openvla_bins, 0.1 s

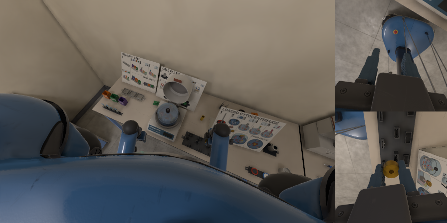R 268 199 751, 0 47 88, 23 -86 46, 29. L -176 184 733, 0 47 88, 99 13 -7, 44. Base. Camera 954, 0 -47 -88

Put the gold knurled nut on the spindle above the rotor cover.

114 115 130 129 116 105 0 128 128 128 128 128 128 119 128 128 128
